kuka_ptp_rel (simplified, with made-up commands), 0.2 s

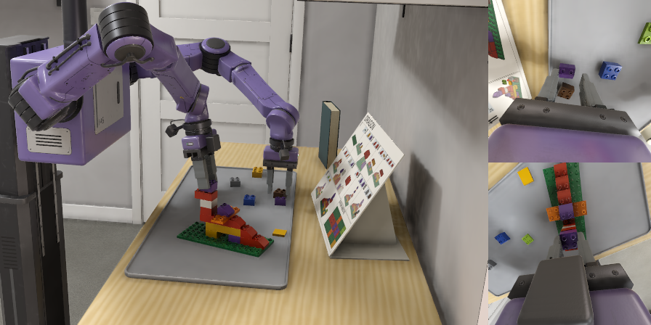R joints 130 21 54 124 -60 -69 126, 398 -60 152, 20 -5 -98, -28 -96 0, 31. L joints 100 36 58 86 79 77 -67, 554 199 51, 0 0 -100, -100 0 0, 42. Torso joints 703. Base. Camera 688 -1427 655, -14 94 -31, 99 15 3

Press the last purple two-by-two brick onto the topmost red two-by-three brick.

R: PTP_REL {A1 -0.47, A2 -0.22, A3 -0.17, A4 -0.39, A5 -0.42, A6 0.20, A7 -0.06}
R: GRIP(0.0)
L: PTP_REL {A1 -0.04, A2 -0.06, A3 0.01, A4 -0.13, A5 0.05, A6 0.02, A7 -0.08}
L: GRIP(42.1)
